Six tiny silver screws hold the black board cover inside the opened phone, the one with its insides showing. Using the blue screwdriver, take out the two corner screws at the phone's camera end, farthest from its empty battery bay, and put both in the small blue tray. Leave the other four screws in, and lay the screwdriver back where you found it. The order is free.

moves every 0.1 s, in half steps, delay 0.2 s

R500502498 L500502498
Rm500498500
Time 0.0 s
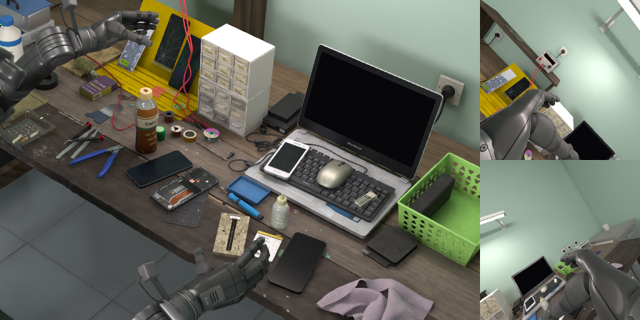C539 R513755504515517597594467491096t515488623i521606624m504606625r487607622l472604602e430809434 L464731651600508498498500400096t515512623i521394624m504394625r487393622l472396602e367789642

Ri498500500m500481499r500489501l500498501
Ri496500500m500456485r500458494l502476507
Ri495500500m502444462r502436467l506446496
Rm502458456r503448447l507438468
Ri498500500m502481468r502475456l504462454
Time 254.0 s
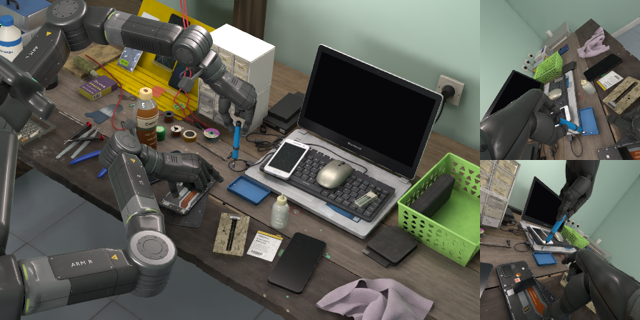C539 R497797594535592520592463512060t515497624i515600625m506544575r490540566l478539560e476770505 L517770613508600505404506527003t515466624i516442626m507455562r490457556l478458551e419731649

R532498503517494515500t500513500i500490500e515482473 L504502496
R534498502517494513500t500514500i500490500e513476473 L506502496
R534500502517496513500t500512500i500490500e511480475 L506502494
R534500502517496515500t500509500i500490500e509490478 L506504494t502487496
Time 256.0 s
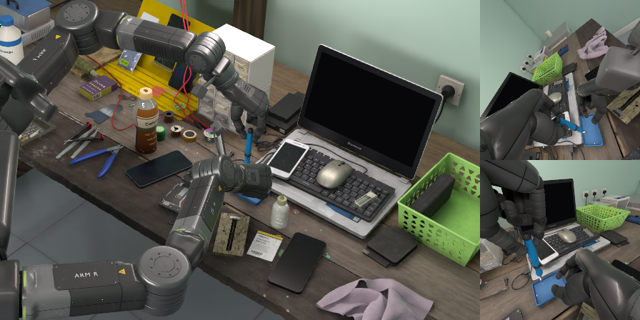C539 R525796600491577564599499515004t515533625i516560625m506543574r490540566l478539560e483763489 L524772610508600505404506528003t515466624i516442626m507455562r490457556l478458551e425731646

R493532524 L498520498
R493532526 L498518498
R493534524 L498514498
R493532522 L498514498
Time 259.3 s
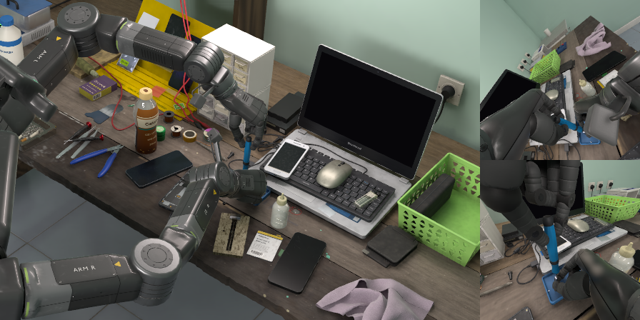C539 R523809610490577563599500516000t516540624i517552625m506544569r490540561l479539555e478770500 L524778611508600505404506528003t515466624i516442626m507455562r490457556l478458551e425733647

hold
hold
Rt500505499i501496499m500501499r499501499l500501499
Rm500501501r499501500l500501500
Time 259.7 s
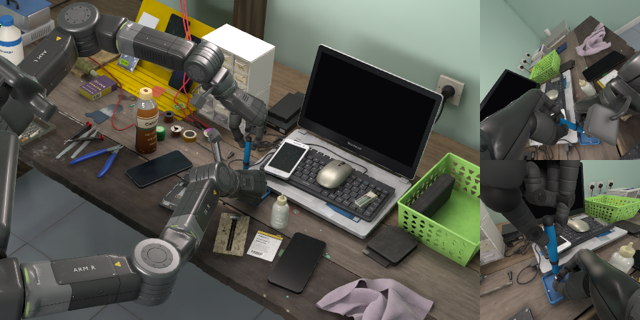C539 R523809610490577563599500515000t516541624i517552625m506544566r490541559l479540553e478770500 L524778611508600505404506528003t515466624i516442626m507455562r490457556l478458551e425733647

Rm500500502r500501501l500500501
hold
hold
hold
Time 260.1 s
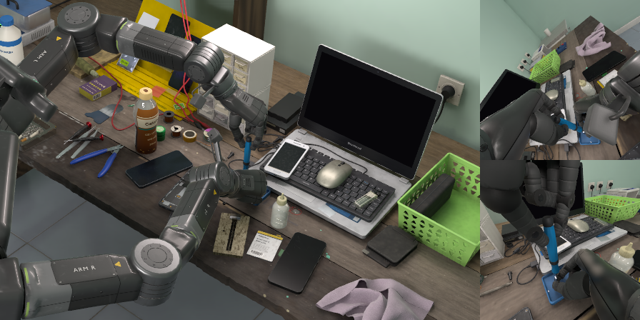C539 R523809610490577564599500515000t516540625i517553626m506544567r490542559l478541553e478770500 L524778611508600505404506528003t515466624i516442626m507455562r490457556l478458551e425733647

hold
hold
hold
hold
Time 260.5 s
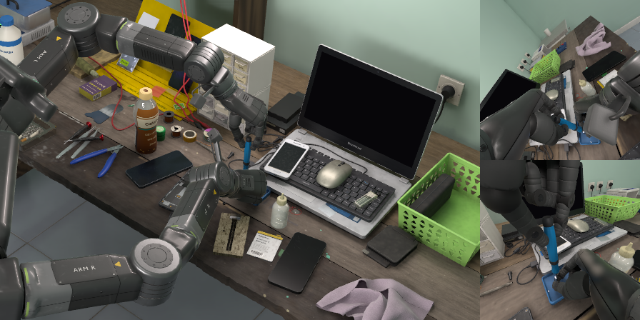C539 R523809610490577563599500515000t516540625i517553626m506544567r490542560l478540554e478770500 L524778611508600505404506528003t515466624i516442626m507455562r490457556l478458551e425733647

hold
hold
Lt503486496
hold
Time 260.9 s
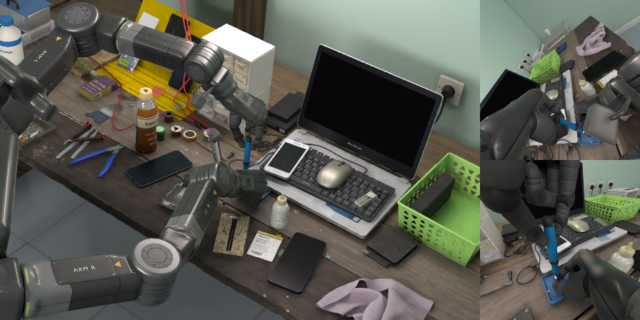C539 R523809610490577563599500515000t516541625i517553626m506544567r490542560l478540554e478770500 L524778611508600505404506528003t515466624i516442626m507455562r490457556l478458551e425733647

hold
hold
hold
hold
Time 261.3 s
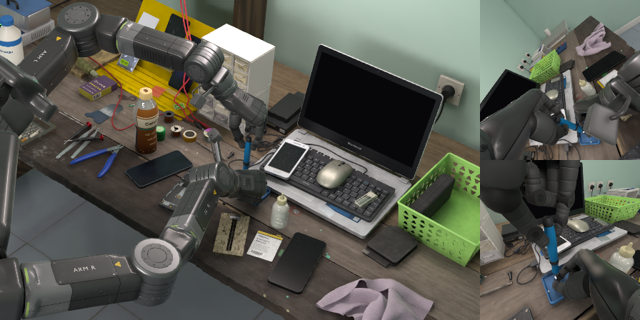C539 R523809610490577563599500515000t516541625i517553626m506544567r490542560l478540554e478770500 L524778611508600505404506528003t516466624i516442626m507455562r490457556l478458551e425733647

hold
hold
hold
hold
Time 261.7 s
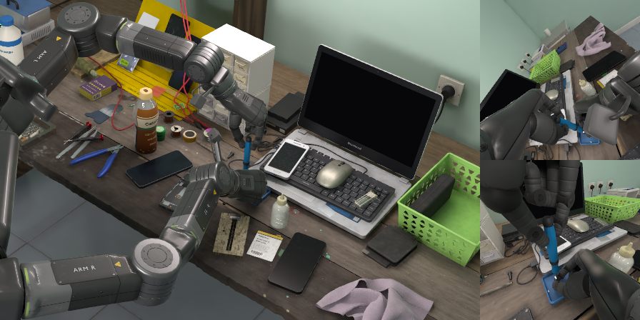C539 R523809610490577563599500515000t516541625i517553626m506544567r490542560l478540554e478770500 L524778611508600505404506528003t516466624i516442626m507455562r490457556l478458551e425733647

hold
hold
hold
hold
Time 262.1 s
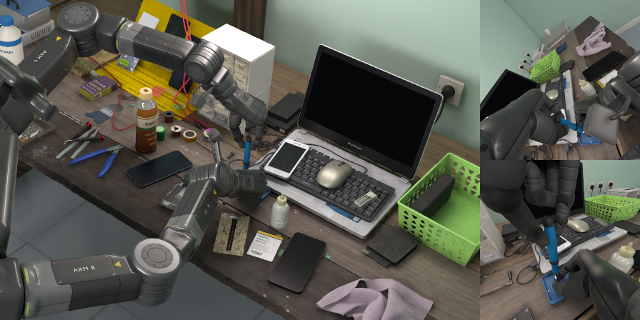C539 R523809610490577563599500515000t516541625i517553626m506544567r490542560l478540554e478770500 L524778611508600505404506528003t516466624i516442626m507455562r490457556l478458551e425733647

Rt501505498m500500501r500499501l501500501
L498500496t501486495
L498498498
R498500498 L498494498
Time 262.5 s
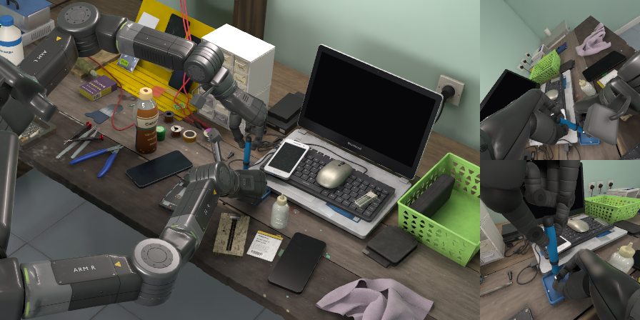C539 R523809610490577563599500515000t516541624i517553626m506544568r490541560l479540554e478770500 L524778611508600505404506528003t516466624i516442626m507455562r490457556l478458551e425733647

L498492498
R498498498 L498490496
L498488498
L498486498
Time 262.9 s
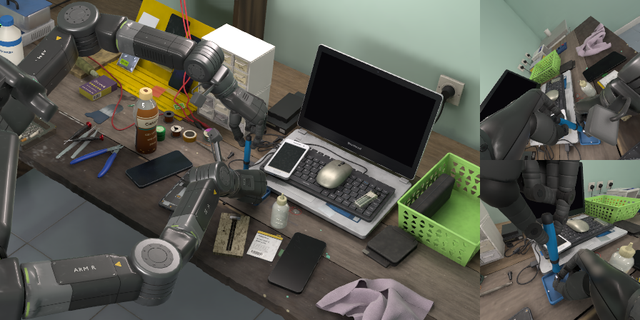C539 R523809610490577563599500515000t516542624i517551625m506544568r490541561l479540555e478770500 L524777611508600505404506528003t515466624i516442626m507455562r490457556l478458551e425732647

L498486498
Rt499502500 L498488498
Ri500497499
hold
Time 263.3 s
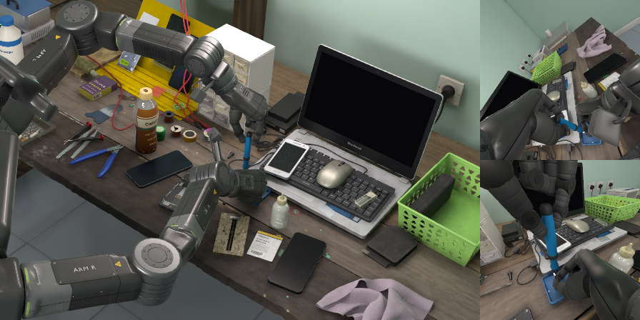C539 R523808610490577563599500515000t516543624i517552625m506544568r490541561l479540555e478770500 L524774611508600505404506528003t515466624i516442626m507455562r490457556l478458551e425731646

Rt500504498i501495498
Rt500506498i501494498m500500499r500501499
Rt500505498i501495498 L498498496
Rt500499499i500500499m500500502r500500502l500500502 L498494496
R498498498t500493501i499506500m500500505r499500503l500499504 L498492498
Rt500491501i499508500m500500506r499501504l500499504 L498490498
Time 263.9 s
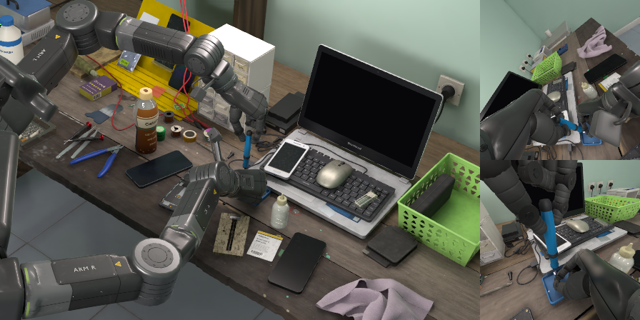C539 R523809610490577563599500515000t515542624i517553626m506544567r490542560l479540555e478770500 L524773610508600505404506528003t515466624i516442626m507455562r490457556l478458551e425731646

R498498498m500499504r500500502 L498488498
R498498496m500500502r500500502 L498488498
R498490494l500500501 L498488498
R499474488r500499501 L494484502
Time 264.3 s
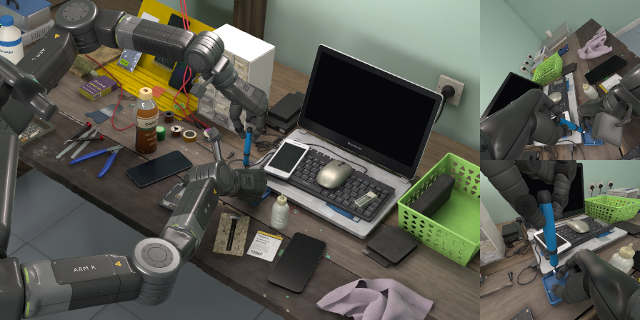C539 R523808610490577563599500515003t515534625i516560625m506543574r490542564l479539559e478770500 L524771611508600505404506528003t515466624i516442626m507455562r490457556l478458551e425730646

R497462482r500499501e509472484 L492480506
R491458476 L490480508
R485462475 L490480508
R481468473 L490482508
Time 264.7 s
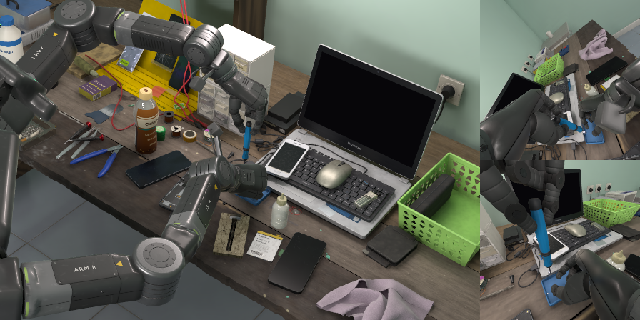C539 R523802608490577564599500515004t515533625i516561625m506544574r490541566l478539560e479767498 L523767612508600505404506528003t515466624i516442626m507455562r490457556l478458551e424729646

R479468471 L490480508
R477468469 L490480506
R475470471 L490480504
R477474473 L492482504
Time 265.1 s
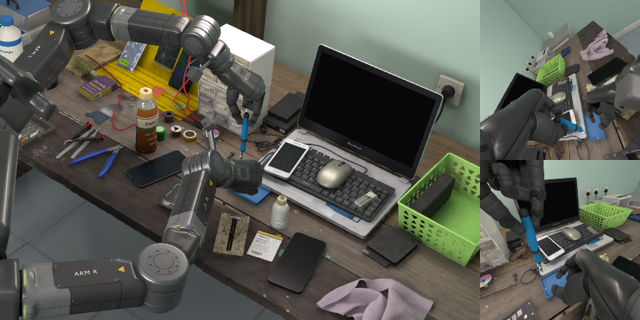C539 R519795602490577564599500515004t515533625i516561625m506544574r490541566l478539560e482763491 L521763614508600505404506528003t515466624i516442626m507455562r490457556l478458551e422728647

R481480479 L494488504
hold
R496498496
L498500498
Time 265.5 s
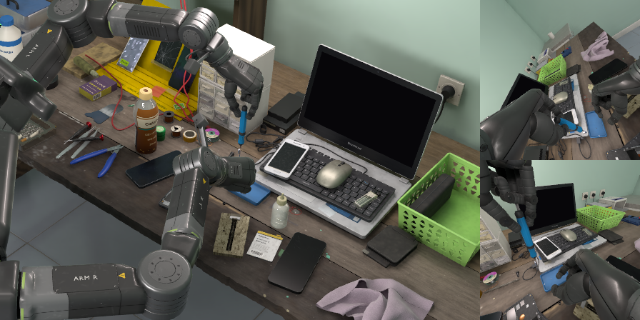C539 R515790598490577564599500515004t515533625i516561625m506544574r490541566l478539560e484761485 L520760615508600505404506528003t515466624i516442626m507455562r490457556l478458551e421727647

hold
hold
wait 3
R492494492491494486500t500495500i499504500e502478500 L493496488500504500500
R485486487485488475500i499505500 L491492480502508500500
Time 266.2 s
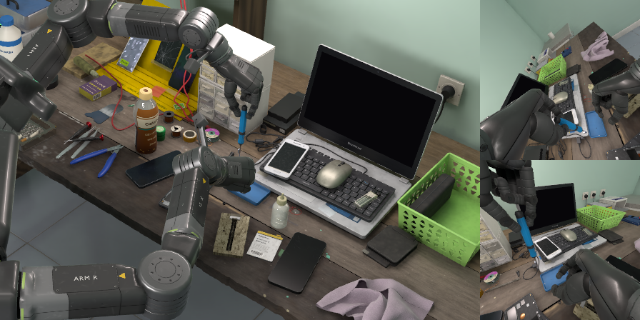C539 R515790598490577563599500515004t515533625i516561625m506544574r490541566l478539560e484761484 L520760615508600505404506528003t515466624i516442626m507455562r490457556l478458551e421727647

R483482483481486469500 L491490476504510500500
R483484483481486469500 L491490474504512500500
R481486485481486469500 L491492474504512502500
R481486487481486469500 L491492474504512502500
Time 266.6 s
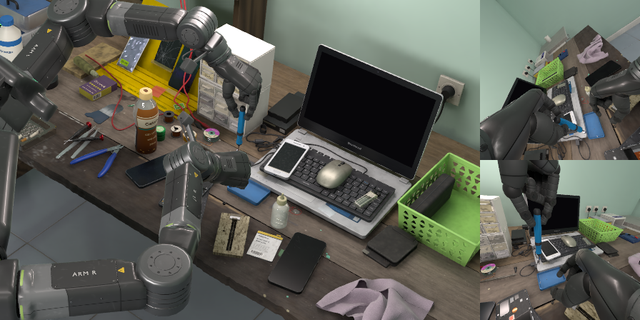C539 R513787595500584554596485524011t515528625i515565625m506544574r490541566l478539560e485756483 L519758612508600506406506534003t515466624i516442626m507455562r490457556l478458551e421726647

R481484485481486469500e498462500 L491490474504512500500
R481484485481486469500e498460498 L489490476502512500500
R481484485481486469500e496462500 L489490476502512500500
R481488485481486469500 L491492474504512502500
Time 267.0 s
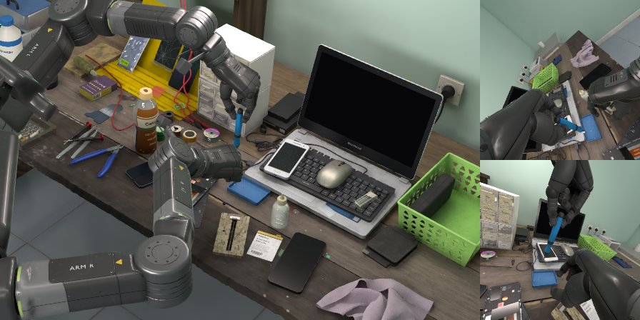C539 R510784591515589542587468537012t515528625i515566625m506544574r490541566l478539560e485750482 L517756607508599508409504542003t515466624i516442626m507455562r490457556l478458551e422725646

R481486483480486467500 L491490474504512502500
R481488483481486469500 L491492474504512500500
R483486483481486469500 L491492474502512500500
R481486485481486469500 L491492474502512500500
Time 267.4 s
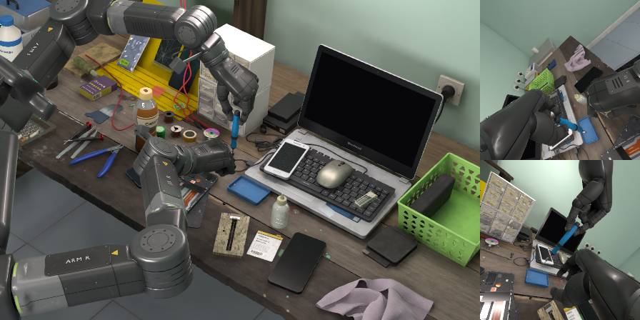C539 R507781588533589532573455551012t515528625i515566625m506544574r490541566l478539560e484743481 L515754602508599509413502550003t515466624i516442626m507455562r490457556l478458551e423724644

R481488483479486469500e492462498 L491492474504512500500
R481488483481488469500e490460500 L489490474504512502500
R481488483481486469500 L489490474504512502500
R481488485481486469500 L491490476504512500500
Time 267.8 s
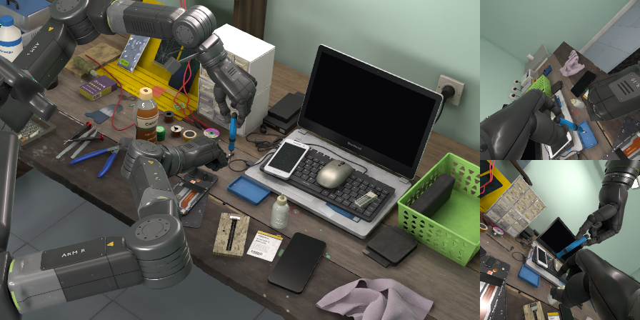C539 R504777584550584523556449565012t515528625i515566625m506544574r490541566l478539560e483736480 L514752597509599511418501558003t515466624i516442626m507455562r490457556l478458551e424723643

R483488483481486469500 L491492474504514500500
R481490483481486469500 L491492474502514500500
R481490483481486469500 L491492476502512502500
R481490483481486469500e486464501 L489492476504512502500e514500491
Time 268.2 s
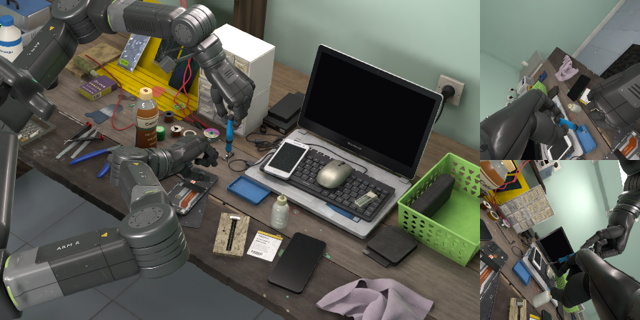C539 R501774581566573518537448577012t515528625i515566625m506544574r490541566l478539560e481729480 L512750593510599513424499565003t515466624i516442626m507455562r490457556l478458551e425721642

R481484479481486469500 L491490474504512500500
R479482477481488469500 L491492474504512500500
R479482479481488469500 L491492474504512500500
R481480483481486469500 L489492474504512502500
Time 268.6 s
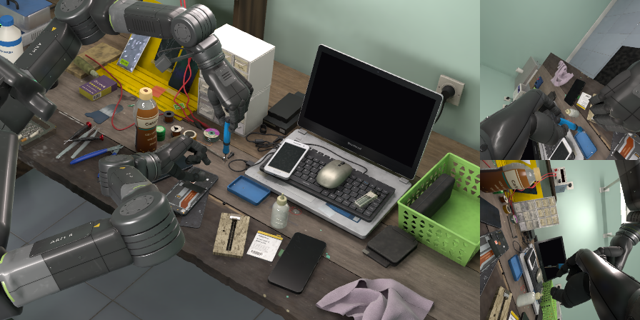C539 R498771577580558516516454587012t515528625i515566625m506544574r490541566l478539560e478722479 L510748588510598514430497572003t515466624i516442626m507455562r490457556l478458551e427721640

R485480487479486469500 L489492476502512502500
R488478493481486469500e476460501 L491490476502512500500
R492476498481488471500 L491492476504510500500
R496472506483488473500 L491492476504510500500
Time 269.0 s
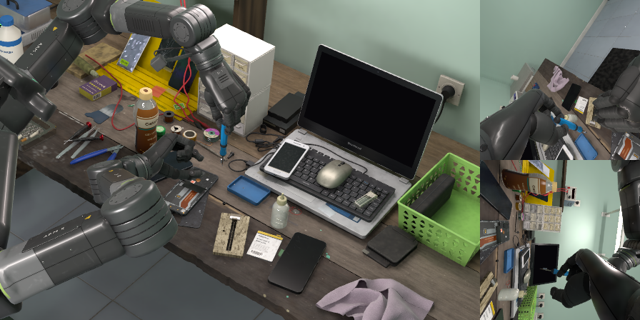C539 R495765574590540517498466594012t515528625i515566625m506544574r490541566l478539560e475716478 L509746583511598516437495578003t515466624i516442626m507455562r490457556l478458551e429719638

R501462518491492484500 L491494480502510500500
R505454526498498494500 L493496482502508502500
R503468520 L496498490
R500488506 L498498494500502500500
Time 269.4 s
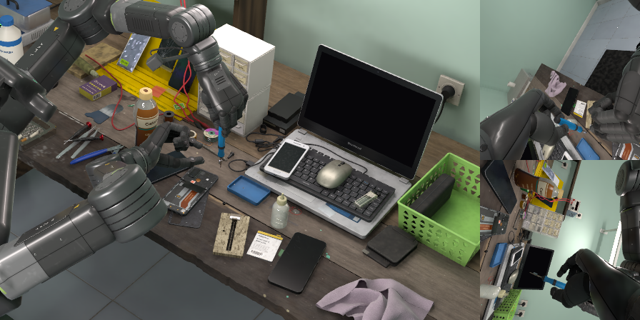C539 R495758577594528520487476596012t515528625i515566625m506544574r490541566l478539560e471709479 L507745579512598517443493582003t515466624i516442626m507455562r490457556l478458551e430718636

hold
hold
R520500499e500498496 L498502498
R542498502e504504494
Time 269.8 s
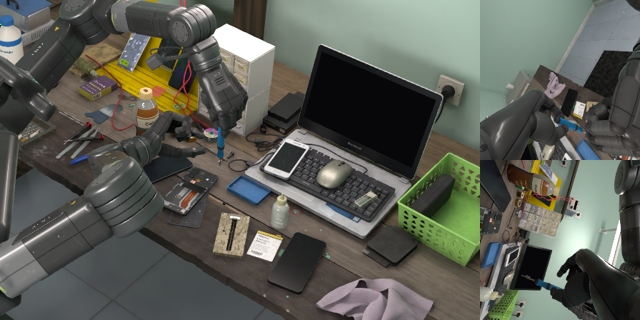C539 R496755579594528520487476596012t515528625i515566625m506544574r490541566l478539560e469707479 L507744578512598517444492583003t515466624i516442626m507455562r490457556l478458551e431717636

R548498504
R540500502
R524498501
hold
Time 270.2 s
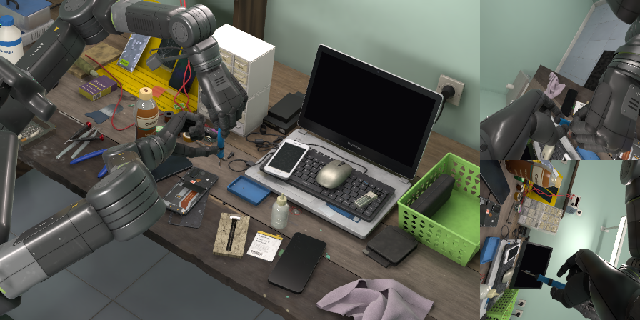C539 R504754580594528519487476596012t515528625i515566625m506544574r490541566l478539560e470708478 L507744578512598517444492583003t515466624i516442626m507455562r490457556l478458551e431717636

hold
hold
hold
hold
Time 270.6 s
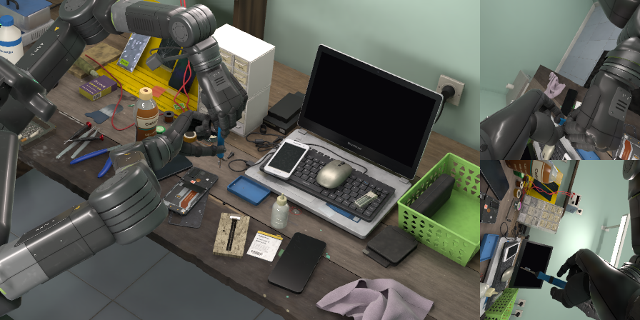C539 R506754581594528520487476596012t515528625i515566625m506544574r490541566l478539560e471709478 L507744578512598517444492583003t515466624i516442626m507455562r490457556l478458551e431717636

Rt500507500i500495500 Lt501487496
hold
Rt500507500i501494500
Ri501494500
Rt500502499i500498500
Rt501508498i501494498m500500499l501500499
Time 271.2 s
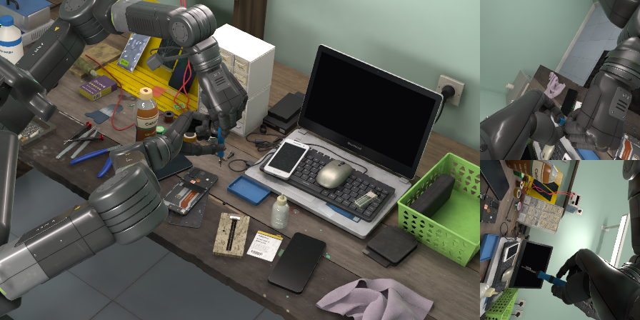C539 R506754581594528520487476596004t515533625i515561626m506544574r490541566l478539560e471709478 L507744578512598517444492583003t515466624i516442626m507455562r490457556l478458551e431717636

Rt501513496i501490496m500500497r500500497l501500497
Rt501517494i502486494
Rm500500497r500500497
Ri502486495m500500497r500500497l501500497
